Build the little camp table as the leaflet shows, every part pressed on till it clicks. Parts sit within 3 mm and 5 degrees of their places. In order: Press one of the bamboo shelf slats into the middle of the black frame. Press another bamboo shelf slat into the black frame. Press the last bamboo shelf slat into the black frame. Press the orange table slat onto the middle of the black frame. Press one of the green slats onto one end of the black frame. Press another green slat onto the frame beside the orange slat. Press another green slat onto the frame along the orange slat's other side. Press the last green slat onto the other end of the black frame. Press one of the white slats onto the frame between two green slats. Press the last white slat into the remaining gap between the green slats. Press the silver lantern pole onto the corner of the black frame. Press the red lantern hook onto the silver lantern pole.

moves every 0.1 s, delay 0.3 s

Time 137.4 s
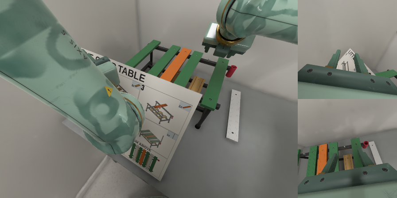C551 R559559348532573560589500454062e608530287 L449542316439499579579500561043e452476270

R532530470
R526536472500500500500
R520542476
R514545481500499500500
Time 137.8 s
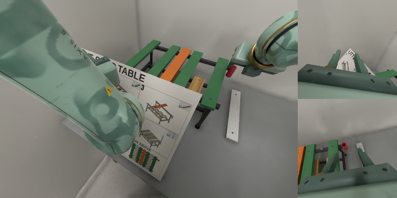C551 R578568336533572561588500453062e623536268 L449542316439499579579500561043e452476270

R509544487
R505538493
R502529497
R500520498
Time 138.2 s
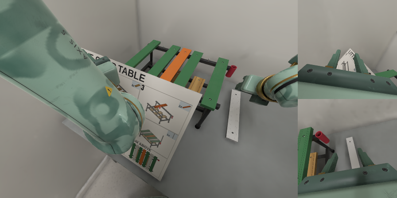C551 R587586326532572562588500453062e630541252 L449542316439500579579500561043e452476270

R500512499
R500506500
R499503500
hold
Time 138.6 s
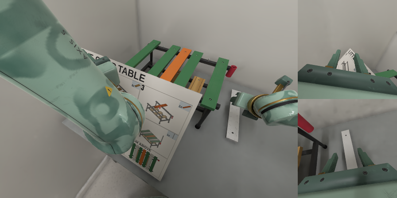C551 R589600323532572562589500454062e631545251 L449542316439500579579500561043e452476270

hold
hold
R501509500
R502520500500499500500
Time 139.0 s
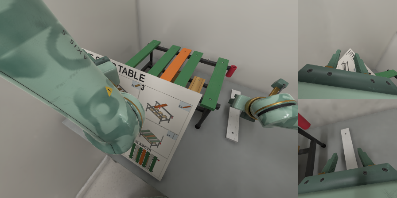C551 R589602324532572562589500454062e630545251 L449542316439500579579500561043e452476270

R502522500
R501518500
R499514499
R499509499
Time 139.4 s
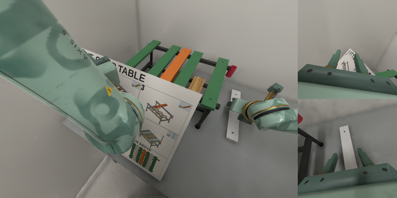C551 R589608324532572562589500454062e630547252 L449542316439500579579500561043e452476270

hold
hold
R500499500500500500460
R500499500500500500460
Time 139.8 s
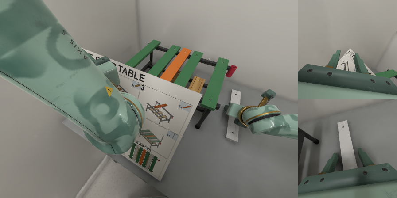C551 R589613324532572562589500455062e630549253 L449542316439500579579500561043e452476270

R500499500500500500460
R500499499500500500490
R500499499500500500490
R500500500500500500490
